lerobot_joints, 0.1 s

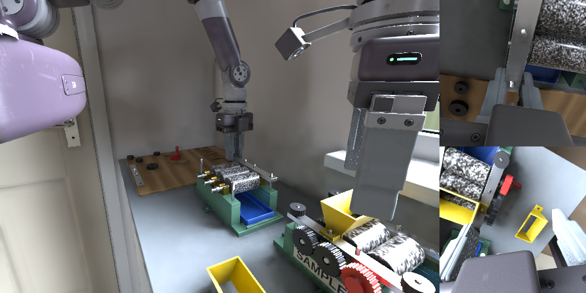R joints 19 25 23 106 1 25 35, 401 -303 211, 0 0 -100, -81 -58 0, 94. L joints -12 68 -9 97 1 24 -79, 495 99 99, 0 0 -100, -100 0 0, 19. Torso joints 882. Base. Camera 177 -414 304, 45 85 -28, 88 -47 0
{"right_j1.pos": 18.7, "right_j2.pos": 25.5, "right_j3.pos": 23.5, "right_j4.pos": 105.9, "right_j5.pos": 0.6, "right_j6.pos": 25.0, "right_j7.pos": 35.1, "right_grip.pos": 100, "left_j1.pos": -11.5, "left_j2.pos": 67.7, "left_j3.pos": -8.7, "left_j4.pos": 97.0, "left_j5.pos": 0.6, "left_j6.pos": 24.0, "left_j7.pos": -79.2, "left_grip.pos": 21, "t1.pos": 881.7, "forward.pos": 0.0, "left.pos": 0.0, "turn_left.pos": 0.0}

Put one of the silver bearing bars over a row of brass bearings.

{"right_j1.pos": 18.7, "right_j2.pos": 25.5, "right_j3.pos": 23.5, "right_j4.pos": 105.9, "right_j5.pos": 0.6, "right_j6.pos": 25.0, "right_j7.pos": 35.1, "right_grip.pos": 100, "left_j1.pos": -11.8, "left_j2.pos": 68.4, "left_j3.pos": -8.9, "left_j4.pos": 96.1, "left_j5.pos": -0.4, "left_j6.pos": 24.8, "left_j7.pos": -78.1, "left_grip.pos": 0, "t1.pos": 881.7, "forward.pos": 0.1, "left.pos": 0.1, "turn_left.pos": 0.0}
